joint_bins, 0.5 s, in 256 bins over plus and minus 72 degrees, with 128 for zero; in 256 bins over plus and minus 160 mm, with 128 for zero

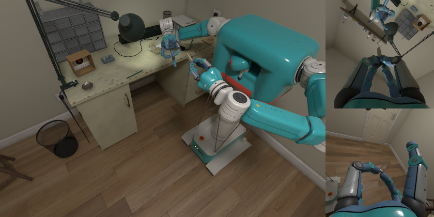R joints 22 58 8 130 99 -59 96, 419 -217 1042, 45 84 -31, 78 -54 -33, 6, tips 0 -9 111, 76 0 121, 0 10 111, -76 0 122. L joints 86 53 -63 88 -1 45 91, 488 10 1164, -14 -99 4, 14 -6 -99, 4, tips 0 9 124, 5 0 123, 0 -8 123, -6 0 123. Torso joints 356. Camera 881 372 1540, -37 -52 -77, -82 57 1

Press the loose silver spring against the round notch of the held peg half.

163 110 101 124 93 146 124 0 128 128 128 128 128 128 128 128 128 128 128 128 128 128 128 128 128 128 128 0 128 128 127 128 128 128 128 128 128 128 128 128 128
